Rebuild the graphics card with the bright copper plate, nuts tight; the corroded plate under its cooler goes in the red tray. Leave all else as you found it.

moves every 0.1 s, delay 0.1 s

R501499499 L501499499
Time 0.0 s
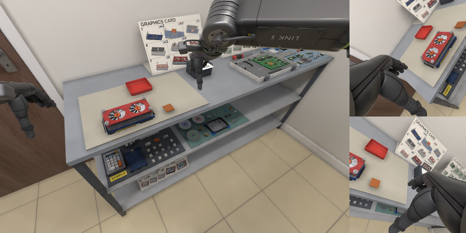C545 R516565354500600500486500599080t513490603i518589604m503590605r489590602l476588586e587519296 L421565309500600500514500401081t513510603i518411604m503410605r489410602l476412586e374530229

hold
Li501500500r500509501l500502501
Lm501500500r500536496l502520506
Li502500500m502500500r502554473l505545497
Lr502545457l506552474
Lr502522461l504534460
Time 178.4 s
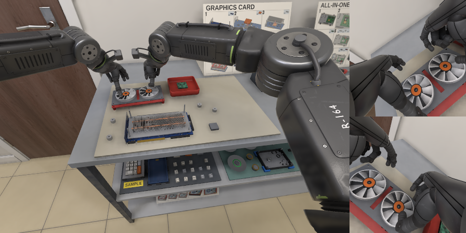C545 R473582372482597485466508594031t513509591i513569591m505536562r492534556l482533550e551533311 L452581366523597494508492401081t512522598i519398596m504401599r490449590l481463575e404529281

Lt501505495m499491494r501459494l493445489
Lt501502497l500475485
Lt501501498r500490494l501492491
Rt500499501i500502501m500500501 Ll501496495
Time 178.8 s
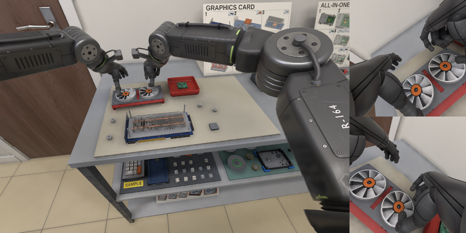C545 R473582372482597485466508594031t513509591i513569591m505536562r492534556l482533550e551533311 L452581366523597494508492401081t513531590i518390590m503390591r490395591l474398573e404529281

Rt501492506i500511503m499504510r500499504l500500501
Rt501480509i502526504m498521529r499508525l500500513
Rt501470504i504534499m498555532r496537541l497516533
Rt499467492i505529495m499568518r498565532l493551533
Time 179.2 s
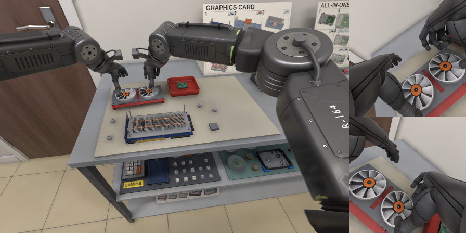C545 R473582372482597485466508594056t514497599i513587596m504545582r491535570l483532557e551533311 L452581366523597494508492401081t513531589i518390589m503389591r489389587l474395570e404529281

Rt499477489i504517494m500552502r499566510l491569510
Rr500542494l494558488
Rm500510495l498529482
Rr500510495
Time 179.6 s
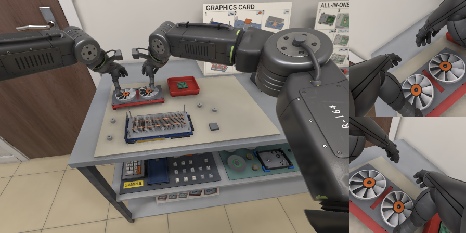C545 R473582372482597485466508594080t513469589i518610590m503606593r489604592l474600576e551533311 L452581366523597494508492401081t513531589i518390589m503389591r489389587l474395570e404529281

R501502498t500506505i500494504m500496504r500498503l503496504 L501502499t500495505i500506505m500506505r500506505l502505506
R501508498t500511509i500489509m500489509r500493506l502495505 L501508498t500490509i500511509m500512509r500511509l502510510
R501513498t500511509i500488509m500489509r500490508l502495505 L501513498t500489509i500512509m500512509r500511509l502506507
R500516498t500506505i500499501m500501499r500497502 L500516498t500491506i500505504m500506504r500505504l501504504
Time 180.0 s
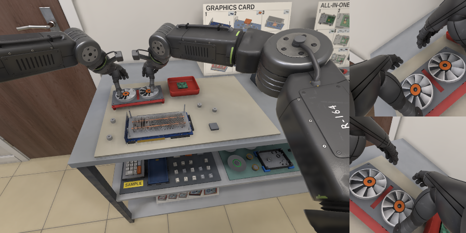C545 R473583372482597485466508594080t513476595i518603595m503602597r489603594l476598578e551534312 L452583366523597494508492401081t513525595i518397596m503397597r489396593l476402578e404529281

R500515498t500501501i500500499m500501499r500497502l500498502 L500516499t500497502m500501500r500504503l500502502
R500514498t500496497i500497502m500498502 L500514499t500502498i500503501m500501500
R501513498t500499499i500496503m500496503 L500512499t500504497i500503501m500502501
R501511499t500502501m500496503 L500512499t500499500
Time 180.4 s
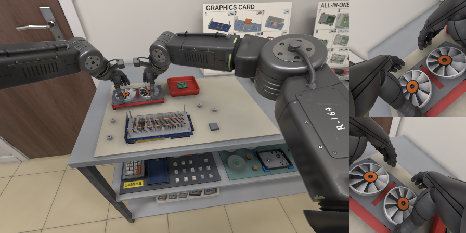C545 R473588371483597485466509594080t513478597i518600598m503601599r490599597l477595580e551536312 L452588366523597494508492401081t513521598i518402599m503401599r490401597l476405580e403532282

R501509499t500504502i500495503m500494503r500495503l500496503 L500510499t500497502i500503502m500504503r500506503l500504503
Rt500505502i500495503m500495503r500495503 Lt500496503i500502502m500504503
Rt500504502i500495503m500495503r500495503l500496503 Lt500496502i500502502m500504503r500506503l500508505
Rt500503502i500495503m500495503r500495503l500494504 L501500498t500496502i500504503m500505503r500505502l500506504
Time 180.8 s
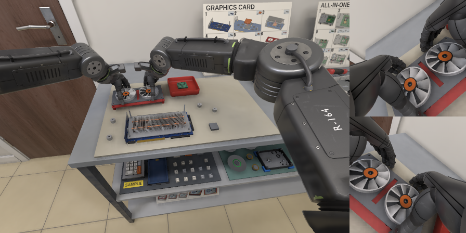C545 R473591371482597485466508594080t513482599i518594601m503595602r490594600l477592583e551538312 L451591366523597494508492401081t513519599i518405601m503405603r490406600l476408583e403533282

Rt500502502i500495503m500495503r500495502 Lt500496502i500505503m500506502r500505502
Rt500503502i500494503m500495502r500494501 Lt500497502i500507503m500506501r500504501
Rt500504502i500495502m500495500r500494500l500498501 Lt500497502i500507503m500505501r500505500l500501501
Rt500506503i500495502m500495500r500495500 Lt500495502m500506500r500505500l500501501
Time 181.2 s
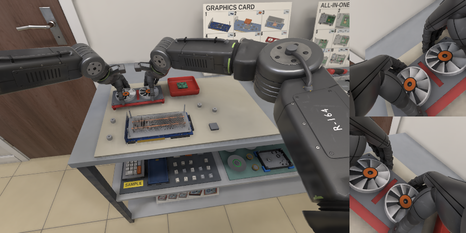C545 R473591371482597485466508594080t512485601i518589604m503589606r490588602l477587586e551538313 L451591366523597494508492401081t513515601i518410604m503412605r490412602l476414587e403533282

R501499499500499501500t500506503i500501500m500496500r500495500 Lt500494502m500506500r500505500
Rm500495500r500495500e498499500 Lt500494502i500498499r500506500l500503502
R501500499500500500500t500506502m500495500r500495500 Lm500501500r500505500e503499502
Rt500501501m500495500r500495500 Lt500492502r500505500l501503502
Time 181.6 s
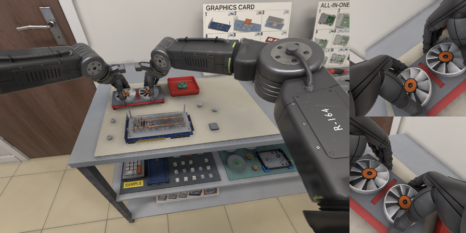C545 R473591371482597484465509593080t513488603i518588605m504583605r490581602l477586587e551538313 L451591366523597494508492401081t513511603i518412604m503417605r490418602l476416588e403533282

R500500499t500506502i500498501m499500500r500499500l500504498 Lt500490501r500500501l501504502
Rt500512503i500495501m500499500r500499500 Lt500490502i500501500m500502500l500501500
Rt500519504i500493502m500498500 Lt500485503i500505501m500505500r500501500
Rt500519504i500492502m501496500r500497500l500499500 Lt500482503i500507502m500507500r500503500
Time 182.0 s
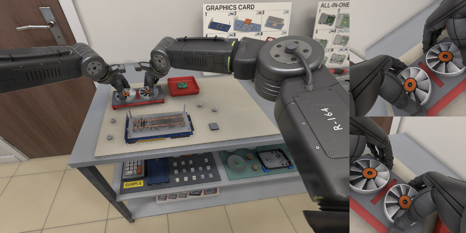C545 R473591371482597484465509593080t513489603i518587605m503582605r490581602l476589585e551537312 L451591366523597493508491401081t513508603i518411604m503416605r490417602l477419590e403533282

R500499499m500495500l500498501 L501499500
R500496500t500518503i499490502m500493500l500499500 L501496500500500500500t500480502i500507503m500509500r500504501l500501500
R500492500500500500500r500496501l500502499 L501492500499500499500
R500487499499500500500 L501487500
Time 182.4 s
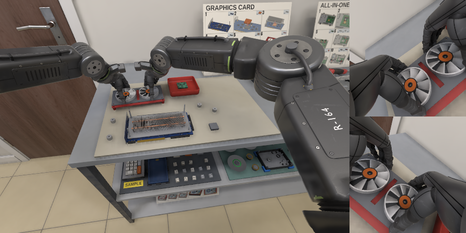C545 R473591371483597484465509593080t513491604i517586605m503581605r489581602l477588585e551537312 L451590366523597493508491401079t513507604i518412605m503417605r489418602l477421590e404533282

R500482498 L501482499i500508502l499499500
R501477497 L501477498499499500500
R502474496 L502474497
R505476492r501497500l500499501 L505476492m501508500l500501500
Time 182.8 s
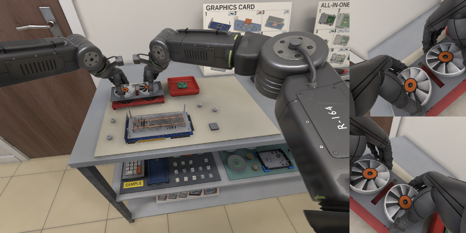C545 R473585371483597483465510593079t512491604i517586605m503581605r489580602l476590584e551535312 L452585366523597492508490401079t512507604i518413605m503418605r489419603l477420590e404531282

R509481485500501500500 L509481485500501500500e500487494
R516488474 L516489474
R522494464500502500500e534482491 L522494466500502500500
R526498458i501491502l500499501e539481488 L526497459
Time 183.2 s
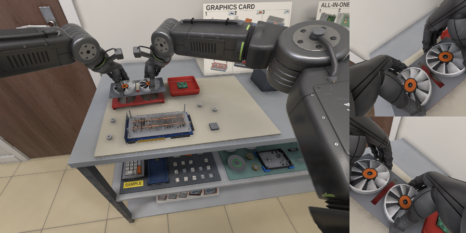C545 R477579366482597483466510594079t512491604i517586605m503581605r490580602l476589585e555531310 L455579361524597492507490401079t512507604i518413605m503418605r489419603l477420589e403527279

R528499455500502500500 L527499457499502500500
R528500453 L528500455499502500500
R528500453499502500500 L528501455499503500500
R528500453499502500500 L528501455
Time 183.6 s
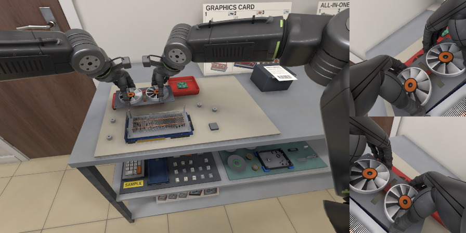C545 R485579352482597484468509594079t512491604i518586605m503581605r490580602l476588586e568525306 L463579348523597492505491401079t512507604i518413605m503418605r489419603l477420589e401523275

R527500453499502500500e533490482 L528500455499502500500e502488494
R527500455 L527500456499502500500e504487495
R525500458499502500500 L525500460499502500500
R518500470 L518500471
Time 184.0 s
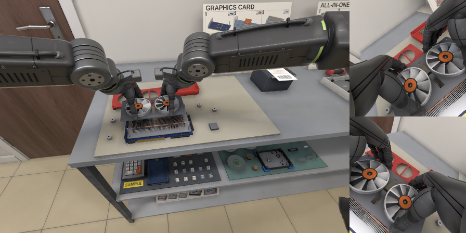C545 R494579338481597485471509595079t512491604i518586605m503581605r490580602l476588586e580521301 L472579334523597492503491400079t512507604i518413605m503418605r489419603l477420589e400519273

R509500483 Lt502480502i499506502l499501501
hold
R500500497
hold
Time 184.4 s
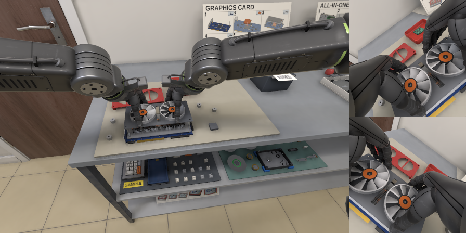C545 R497580332481597484472510595079t512491604i518586605m503581605r490580602l476588586e585521298 L475579329523597491502490401079t512507604i517412605m503418605r489419603l476420590e401517272

hold
R500503499 L501503500
R500506500 L500506501500500501500
R500506501 L500507501
R500505500
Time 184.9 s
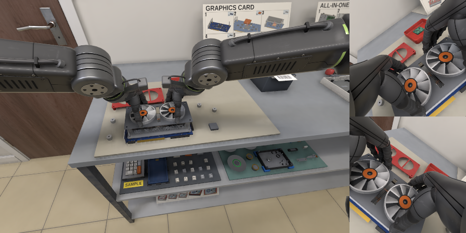C545 R497580332481597484472510595079t512491604i518586605m503581605r490580602l476588586e585521298 L475580329523597491502490401079t512507604i517413605m503418605r489419603l476420590e401517273

R500502500501500500500 L500503500500500500500
R500501499t501517503i499491502m501494500r499496501
R499500499
R499501499 L500501499
